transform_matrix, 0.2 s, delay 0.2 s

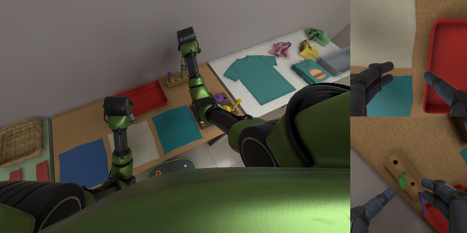R 709 -239 177, -1 0 -100, -92 40 1, 42, tips 0 -30 145, 12 29 147, -12 29 147. L 444 140 152, 0 0 -100, 100 9 0, 50, tips 0 34 146, 12 -33 146, -12 -33 146. Base. Camera 93 -15 795, 40 -10 -91, -25 -97 0
right matrix: -0.395 -0.919 -0.008 0.709 -0.919 0.395 0.000 -0.239 0.003 0.007 -1.000 0.177; gripper: 0.042; thumb: 0.000 -0.030 0.145; index: 0.012 0.029 0.147; middle: -0.012 0.029 0.147
left matrix: -0.092 0.996 0.002 0.444 0.996 0.092 -0.003 0.140 -0.003 0.001 -1.000 0.152; gripper: 0.050; thumb: 0.000 0.034 0.146; index: 0.012 -0.033 0.146; middle: -0.012 -0.033 0.146
base: 0.000 0.000 0.000

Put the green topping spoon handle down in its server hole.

right matrix: -0.383 -0.924 0.001 0.731 -0.924 0.383 -0.001 -0.237 0.000 -0.001 -1.000 0.162
left matrix: -0.092 0.996 0.001 0.444 0.996 0.092 -0.003 0.140 -0.003 0.001 -1.000 0.152
